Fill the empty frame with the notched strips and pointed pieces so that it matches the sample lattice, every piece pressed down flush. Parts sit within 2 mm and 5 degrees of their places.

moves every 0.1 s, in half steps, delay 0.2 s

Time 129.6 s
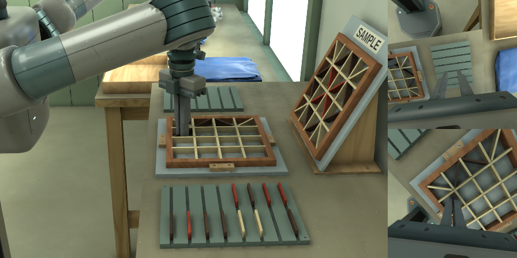C526 R495648548500600500573500432005e496549469 L504614623500600500496500600030e440558677

hold
R497492495
R499476496
R501460496
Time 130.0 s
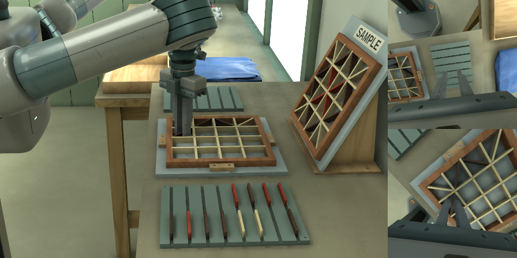C526 R495648548499600500573500432018e496549469 L504614623500600500496500600030e439558677

R506454483500496498500
R512460466500490500500
R522470439500482500500
R531478417500474500500
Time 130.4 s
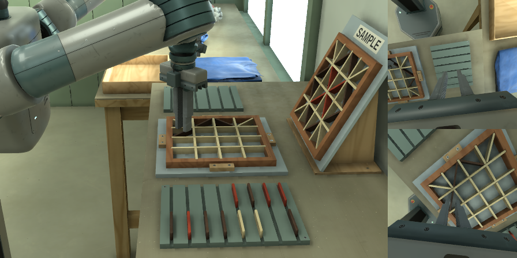C526 R495642547500600500574500433018e495546467 L504614623500600500496500600030e439558677

R540486394500468500500e492508398
R545492381500462500500e489514387
R549496374500460500500e484520382
R547498371500460500500
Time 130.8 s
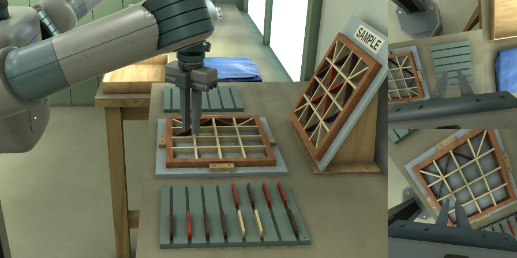C526 R503639530500600500585500448018e493546448 L505614623500600500496500600030e439558677

R550498370500460500500
R550498370498460500500
R550498370498460500500
R549500372498460500500e463524408
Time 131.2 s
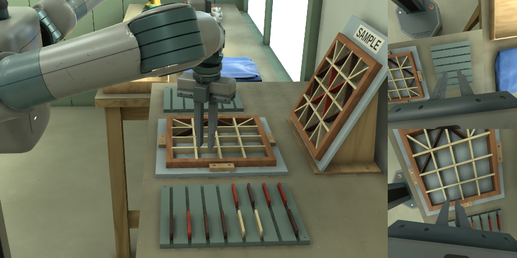C526 R511638510500600501594500467018e490550432 L504614623500600500496500600030e439558677

R548504380498462500500
R541510390498466500500
R533518409498472500500
R526522428500478500500
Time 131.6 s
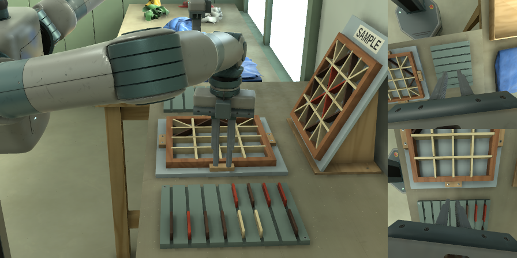C526 R520639486500600500600500492018e483556412 L504614623500600500496500600030e439558677

R518524449500484500500
R511520468500490500500
R504514484
R501508494
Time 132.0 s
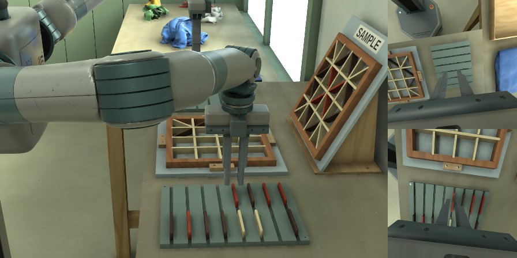C526 R524643477500600500600500503018e480559406 L504614623500600500496500600030e439558677

R500504498
hold
hold
hold
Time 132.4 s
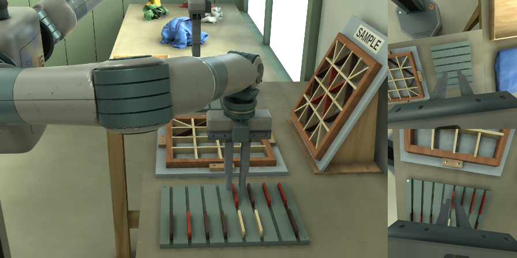C526 R525645476500600500600500504018e480561405 L504614623500600500496500600030e439558677

hold
hold
hold
R498498502
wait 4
R497510497
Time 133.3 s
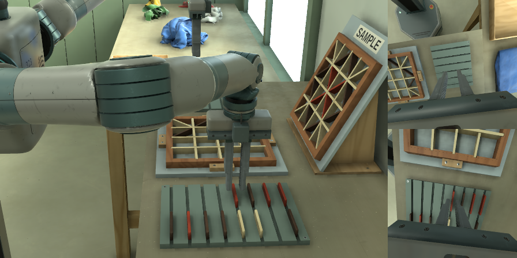C526 R525645476500600500600500504018e480561405 L504614623500600500496500600030e439558677

R497522497
R497528497
R498524500
R498514500
hold
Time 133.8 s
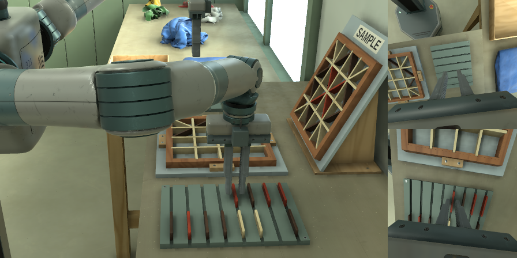C526 R525648476500600500600500504018e481563405 L504614623500600500496500600030e439558677

hold
R498498500500500498482
hold
hold
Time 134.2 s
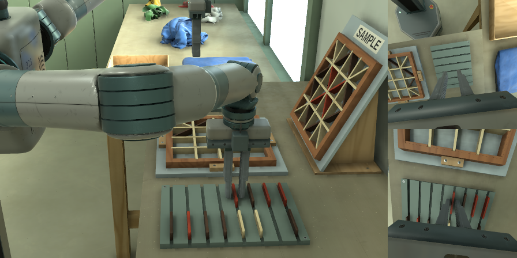C526 R525649476500600500600500504018e481564405 L504614623500600500496500600030e439558677

hold
R498496498
R498478498e501486506
R498460502
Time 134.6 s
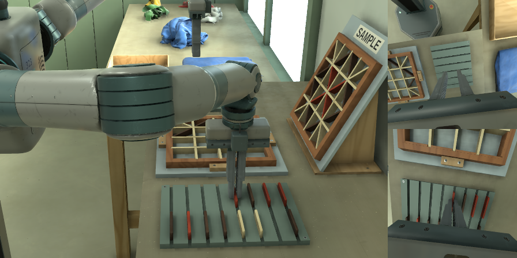C526 R525649476500600500600500504005e481564405 L504614623500600500496500600030e439558677

R495450515500496500500
R491454533500490500500
R487462559500480500500
R482472580500474502500
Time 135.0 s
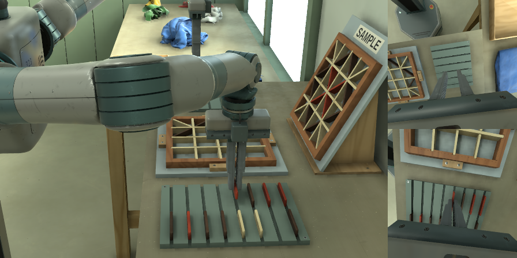C526 R524643477500600500600500505005e480560405 L504614623500600500496500600030e439558677

R477480603500468502500e542482579
R474488617500464500500e545482592
R473494627500462500500
R471496627500460500500
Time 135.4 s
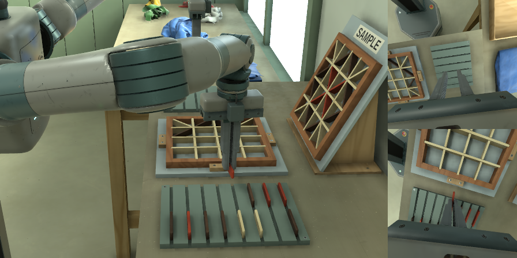C526 R522639491500600500598500521005e485557414 L505614623500600500496500600030e439558677

R471498627502460500500
R471498627502460498500
R473500627502460498500
R474498625502460498500e527504615
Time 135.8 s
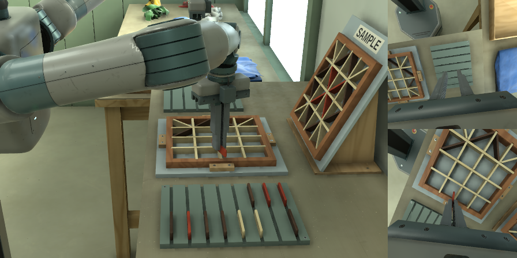C526 R517638514500600499590501543005e492555432 L505614623500600500496500600030e439558677

R473502619502462500500e522506612
R476506607502466500500
R478510587502472500500
R485512568502478498500
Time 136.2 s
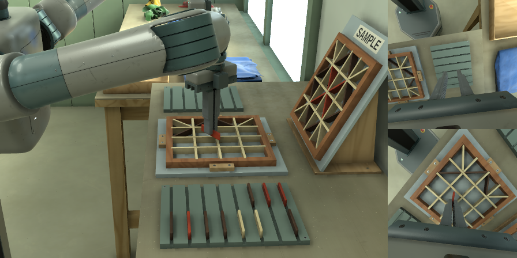C526 R513639536500600500577500563005e497556451 L504614623500600500496500600030e439558677

R488512546500486498500
R491512529500490498500
R495508513
R497506505
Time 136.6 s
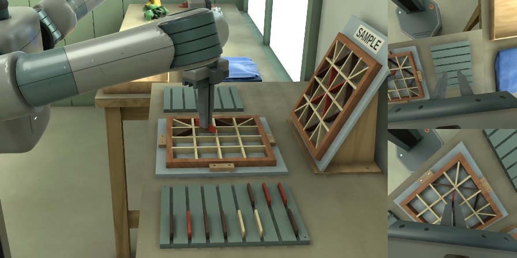C526 R510641547500600500569500573005e499558463 L505614623500600500496500600030e439558677

hold
hold
R498498498
hold
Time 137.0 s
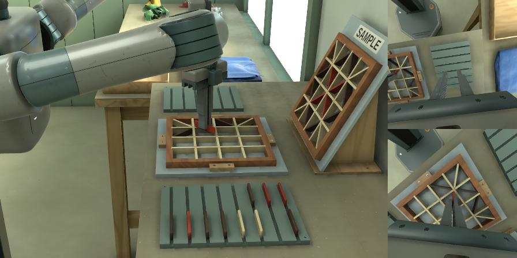C526 R510642549501600500568500574005e499559466 L504614623500600500496500600030e439558677

hold
hold
hold
R499498496
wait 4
R498500498
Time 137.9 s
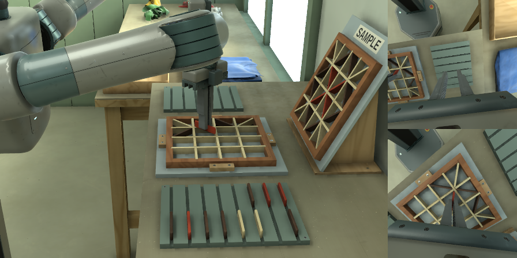C526 R510642548501600500568500574005e499559465 L504614623500600500496500600030e439558677

R498504498
R498512498
R498516498
hold
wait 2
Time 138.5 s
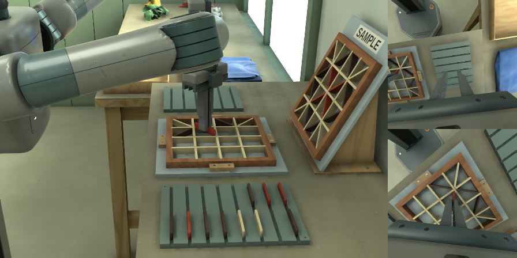C526 R510644548500600500568500574005e500560465 L504614623500600500496500600030e439558677

R498512498500500502500
R498520498
R498526498
R498528498
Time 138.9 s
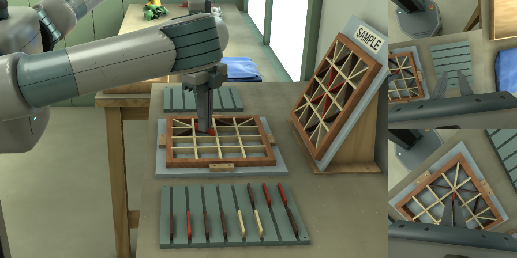C526 R510645548500600500568500574005e500561465 L504614623500600500496500600030e439558677

R498530498
R498528498
R498524498
R498520498
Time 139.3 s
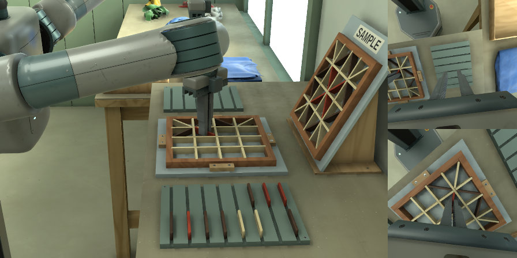C526 R510648548500600500568500574005e500562466 L504614623500600500496500600030e440558677

hold
R498520498500500500500
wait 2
R499508496
R498500498500500500513
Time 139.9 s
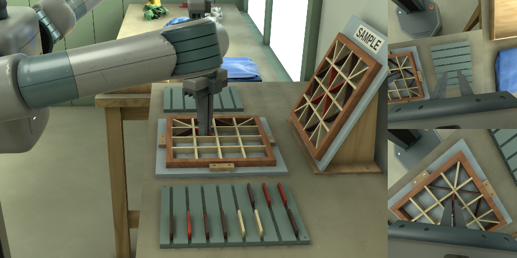C526 R510648548500600500568500573005e500563466 L504614623500600500496500600030e440558677

R498498498
hold
hold
R497492497
R497478497
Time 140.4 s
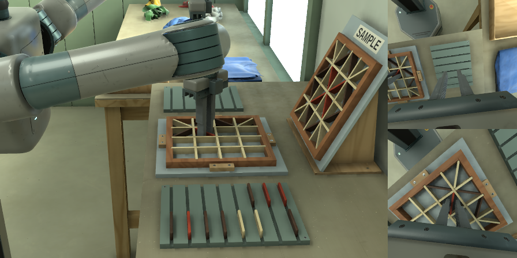C526 R510648549500600500568500574018e500563466 L505614623500600500496500600030e439558677

R499462496
R505454485500504500500
R515458469500510500500e493476476
R528468447500516500500e493480457
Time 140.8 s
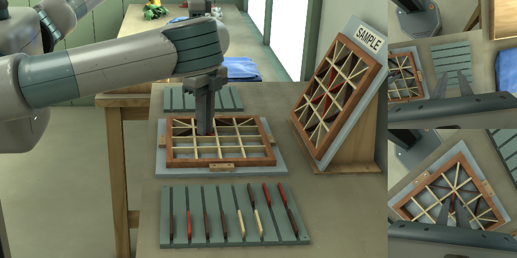C526 R510644548500600500568500573018e500560465 L505614623500600500496500600030e439558677

R539478427500522500500
R547486410500528500500
R554490397500532500500
R560494390500534500500
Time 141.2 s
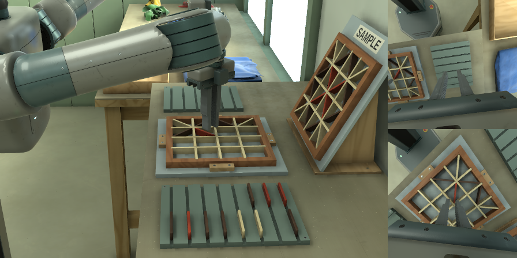C526 R514639541500600500574500568018e499557458 L504614623500600500496500600030e439558677

R560496388500534500500
R560498388500534500500e482504424
R560498388500534500500
R560498388498534498500
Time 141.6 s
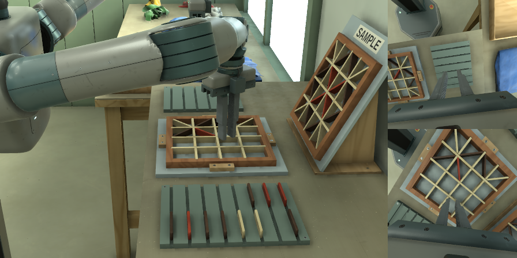C526 R526638521500600501587500550018e496558440 L504614623500600500496500600030e439558677

R560498388498534498500
R560500388498534500500
R560500388500534500500
R556504396500532500500
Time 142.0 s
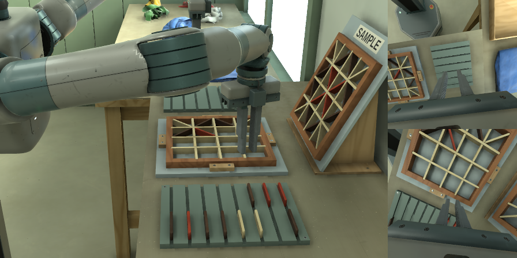C526 R537638502500600500595500531018e492559428 L504614623500600500496500600030e439558677

R550510405500530498500e488512464
R540518421498524498500
R532520438498520500500
R522522456498514500500
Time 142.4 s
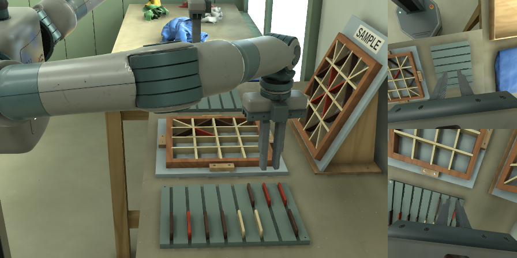C526 R547640484500600501599500512018e489561421 L505614623500600500496500600030e439558677

R512520472
R505516485500504498500
hold
R498504498
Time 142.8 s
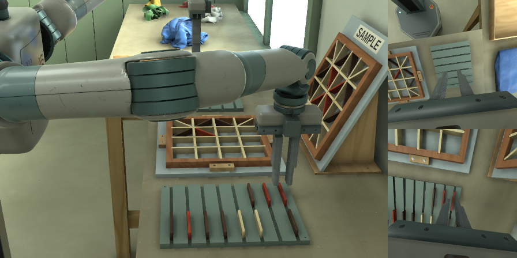C526 R551643477500600500600500505018e489563419 L505614623500600500496500600030e439558677

hold
hold
R498498500
hold
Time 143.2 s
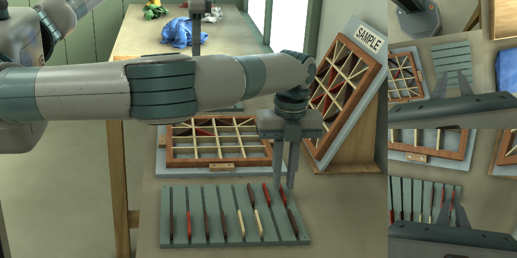C526 R551645477500600500600500504018e489564418 L504614623500600500496500600030e439558677

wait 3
R498498500
hold
hold
R498510500
R498522500
R496528499
R498524500
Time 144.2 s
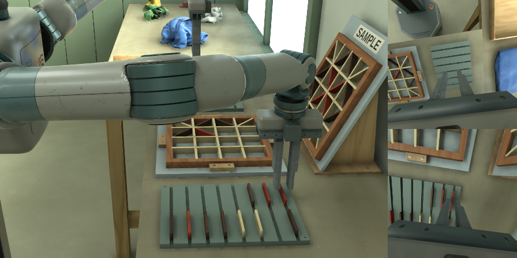C526 R551645477500600500600500504018e489564419 L504614623500600500496500600030e439558677

R498514500
hold
hold
R498498498500500500482
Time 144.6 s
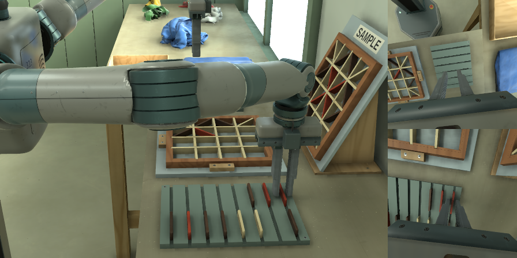C526 R551649477500600500600500504018e490567419 L505614623500600500496500600030e439558677

hold
hold
hold
R496496499
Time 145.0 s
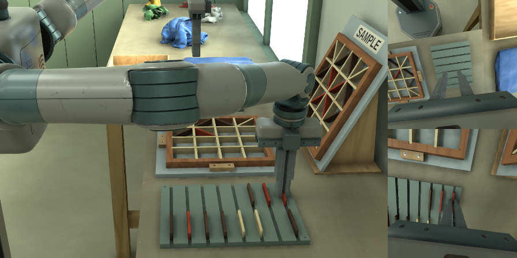C526 R551649477500600500600500504005e490567419 L504614623500600500496500600030e439558677

R496478499
R496460501
R493450515500504500500
R487452532500510500500
R477462558500518500500
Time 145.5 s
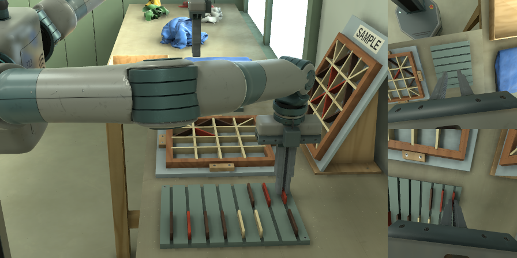C526 R551647477500600500600500504005e489565418 L505614623500600500496500600030e439558677

R469470581500526500500
R463482602500532500500e520472564
R458488616500536500500
R454492623500538500500
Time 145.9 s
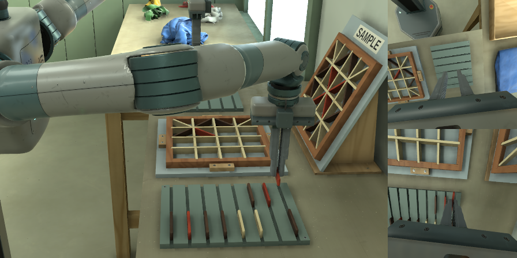C526 R548640485500600500600500495005e490561423 L504614623500600500496500600030e439558677

R451496626502540500500
R451498626502540500500
R451498626502540500500
R453498627502540500500
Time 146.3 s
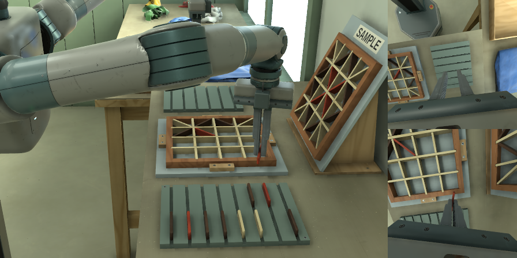C526 R540638506500600499596500473005e494556436 L504614623500600500496500600030e439558677

R453498625500540500500e511486605
R457502617500538500500e507488604
R460506606500534500500
R466510587502528498500
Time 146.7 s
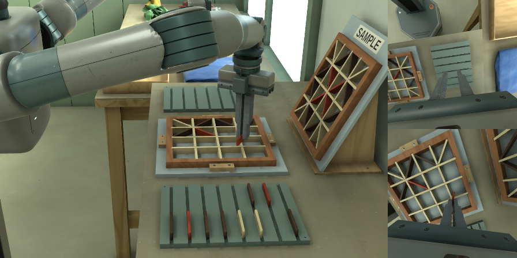C526 R532638529500600500587500450005e497554453 L504614623500600500496500600030e439558677

R472512568502522498500
R479514547502514500500
R486512528502508500500
R493508515
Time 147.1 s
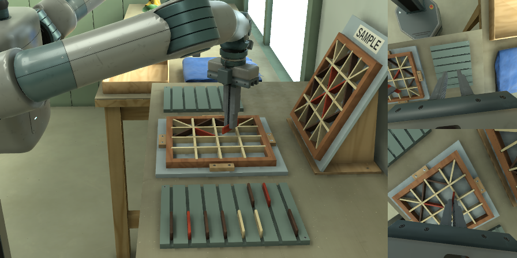C526 R526640545500600500576500435005e497553467 L504614623500600500496500600030e439558677

R497504503
R498502500500502500500
hold
hold
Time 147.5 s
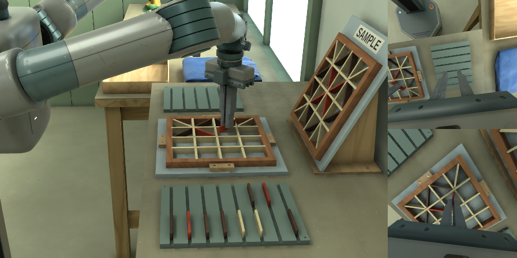C526 R525642549500600500574501433005e498554471 L505614623500600500496500600030e439558677

hold
R498500498
R498504498
R498510498
R498514498
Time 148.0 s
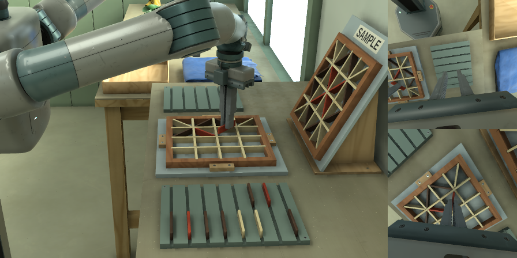C526 R525642549499600500573500432005e498554471 L504614623500600500496500600030e439558677

R498512498
hold
hold
hold
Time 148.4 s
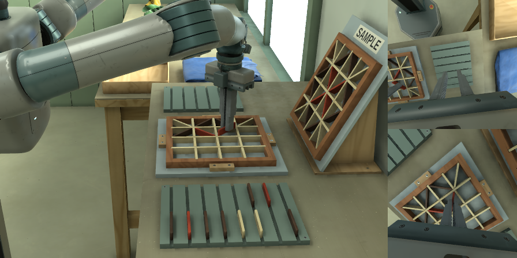C526 R525644549500600500573500432005e498555471 L504614623500600500496500600030e439558677

hold
R498510500 L498498498
R498518500
R498524500
R498526498
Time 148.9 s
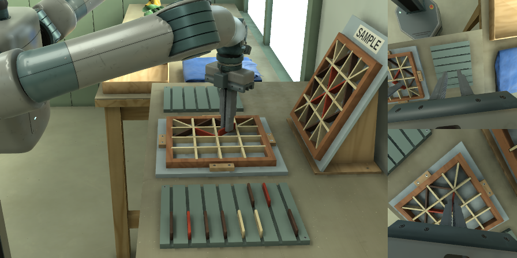C526 R525644549499600500573500432005e498555471 L504614623500600500496500600030e439558677

R498526498
R498522500
R498518500
R498520500
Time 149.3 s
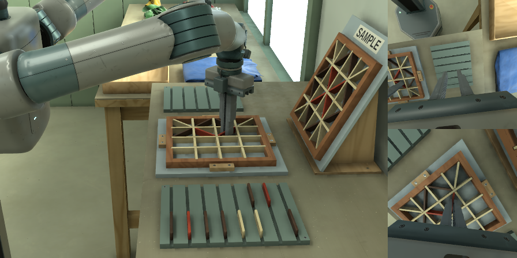C526 R525648549500600500573500432005e499557471 L504614623500600500496500600030e440558677

hold
hold
R498512500
R498504500500500500513
R498502500
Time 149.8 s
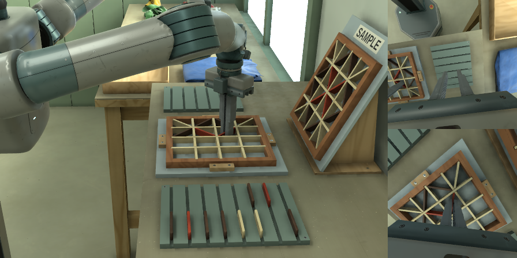C526 R525648549500600500573500432005e499558472 L504614623500600500496500600030e440558677

hold
R497490497
R495490497
R497476497
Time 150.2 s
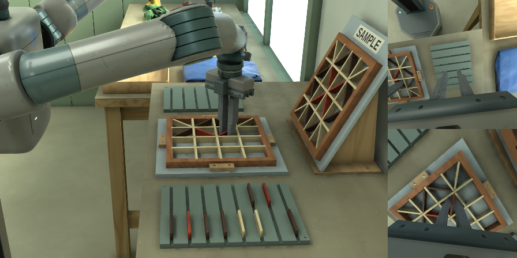C526 R525649550500600500573500432018e499558472 L505614623500600500496500600030e439558677

R499462496500498500500
R502454482500494500500
R502458464500490500500
R504468437500482500500
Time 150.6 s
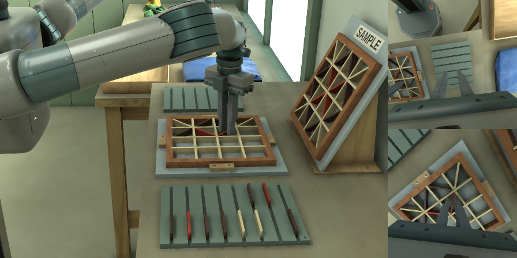C526 R525645549500600500573500432018e498556471 L505614623500600500496500600030e439558677

R507476415500476500500
R510484394500468500500e492492408
R511490379500464500500
R512494372500460500500
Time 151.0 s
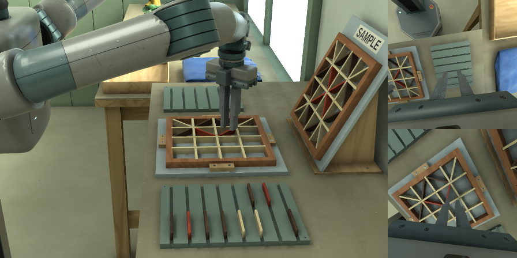C526 R526639538500600500581500441018e497552458 L504614623500600500496500600030e439558677

R511496369500460500500
R511498369500460500500
R511498369500460500500
R511500369498460502500e469516401
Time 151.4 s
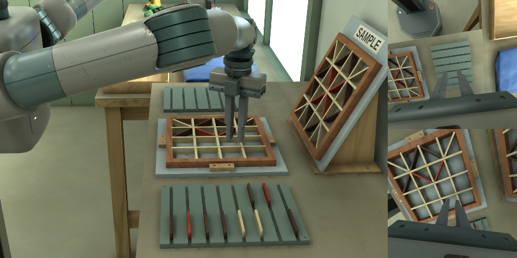C526 R528638519500600500591500459018e495553443 L504614623500600500496500600030e439558677

R513500370498462502500e466516406
R511504377498464502500e466518414
R510510390500466500500e468522423
R508518408500472500500
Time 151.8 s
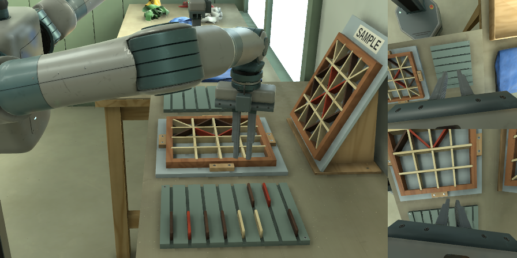C526 R531638497500600500598500482018e489555424 L504614623500600500496500600030e439558677

R506522426500478500500
R503522449498486500500
R501520467498490500500
R500514484
